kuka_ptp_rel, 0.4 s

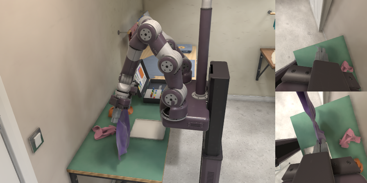R joints -21 35 -4 133 -104 -21 44, 360 13 277, 4 40 -92, 99 -10 0, 6. L joints -9 8 15 135 112 -29 -44, 356 244 336, 22 42 -88, 90 -44 2, 2. Torso joints 908. Base. Camera -45 1204 1040, 24 -85 -47, -97 -24 -6

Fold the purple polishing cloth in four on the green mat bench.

R: PTP_REL {A1 -4.78, A2 -2.72, A3 -3.80, A4 2.89, A5 -24.95, A6 1.65, A7 25.24}
R: GRIP(0.0)
L: PTP_REL {A1 3.51, A2 2.76, A3 -1.02, A4 0.23, A5 11.09, A6 0.45, A7 1.35}
L: GRIP(5.2)
